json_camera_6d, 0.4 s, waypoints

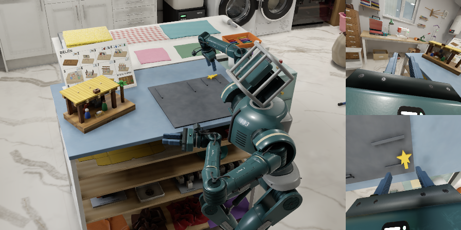R 243 -303 2506, 27 73 62, -38 -52 77, 65. L -31 102 1733, -100 -5 6, 8 -54 84, 30. Base. Camera 1225, 0 -83 -55
{"right": {"position": [0.243, -0.303, 2.506], "rotation": [-0.886, 0.442, -0.138, -0.377, -0.515, 0.770], "gripper": 0.065}, "left": {"position": [-0.031, 0.102, 1.733], "rotation": [0.009, -0.840, -0.542, 0.075, -0.540, 0.838], "gripper": 0.030}, "base": [0.000, 0.000, 0.000]}

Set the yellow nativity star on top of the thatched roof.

{"right": {"position": [0.234, -0.266, 2.538], "rotation": [-0.897, 0.424, -0.126, -0.348, -0.502, 0.792], "gripper": 0.065}, "left": {"position": [-0.032, 0.102, 1.733], "rotation": [0.009, -0.840, -0.542, 0.074, -0.540, 0.838], "gripper": 0.030}, "base": [0.000, 0.000, 0.000]}
